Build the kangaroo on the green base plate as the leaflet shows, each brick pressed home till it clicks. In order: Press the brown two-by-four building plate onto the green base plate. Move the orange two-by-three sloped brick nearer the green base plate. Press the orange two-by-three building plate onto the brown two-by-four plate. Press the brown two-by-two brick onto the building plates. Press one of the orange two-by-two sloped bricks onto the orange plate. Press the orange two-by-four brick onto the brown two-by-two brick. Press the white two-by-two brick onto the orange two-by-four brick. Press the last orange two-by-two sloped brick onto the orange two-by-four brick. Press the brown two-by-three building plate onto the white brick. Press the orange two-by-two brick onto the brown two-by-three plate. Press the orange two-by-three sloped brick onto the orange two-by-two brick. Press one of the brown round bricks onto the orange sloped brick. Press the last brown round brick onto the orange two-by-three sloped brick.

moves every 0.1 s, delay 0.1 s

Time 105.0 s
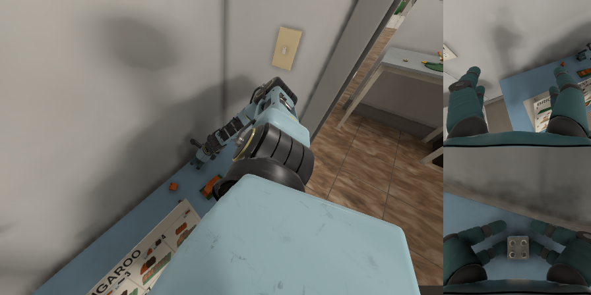C551 R472681375451585521539500592029t519479610i519525610m481525610r481479610e542572349 L395574212463558573589499546111t519566631i519434631m481434631r481566631e443608144 E433550

Ri500496499m500501500
Ri500495499m500501500r500501499
Rt500502498i500497498m500497498r500504497
Rt500503497i500495496m500492496r500508495
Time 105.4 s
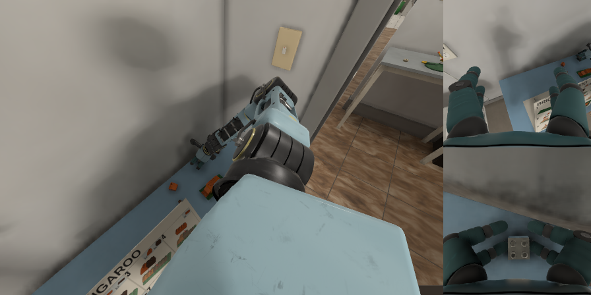C551 R472681375451585521539500592024t519480609i519520609m481525609r481479609e542572349 L395574212463558573589499546111t519566631i519434631m481434631r481566631e443608144 E433550

R501493499t500505496i500493495m500489494r500510494
R502485497500499500500t500504498i500494497m500490495r500509495
R505473491t500502499i500497499m500491496r500508496
R510465482500496500500t500497503i500504505m500495501r500500501
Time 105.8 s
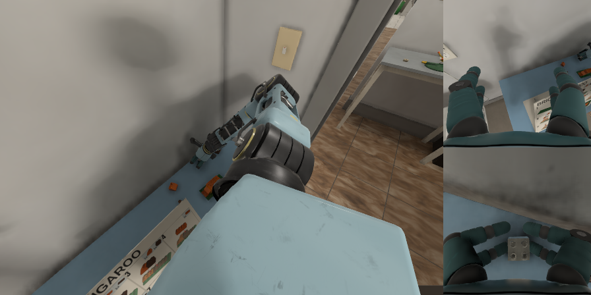C551 R472676375451585520538500592014t519484607i519514605m481523609r481481608e543568350 L395574212463558573589499546111t519566631i519434631m481434631r481566631e443608144 E433550

R517464471500486500500i500505505
R523468462500474499500t500497502i500504503m500494500
R523476462500469500500i500502501m500494499
R519483466499469500500m500494498r500503499
